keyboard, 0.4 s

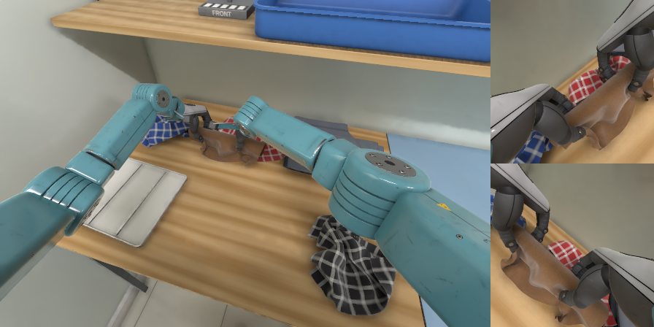R -14 481 506, -17 98 5, 16 -2 99, 24, tips 15 27 125, 21 66 126, 4 65 125. L -133 478 543, 17 98 -5, -39 2 -92, 23, tips 16 -28 125, 21 -66 126, 4 -66 125. Base. Head 9 49. Camera 1325, 0 75 66, 100 0 0

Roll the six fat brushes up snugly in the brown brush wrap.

R> a7 f14 s24 x3 L> a7 f16 s25 x3
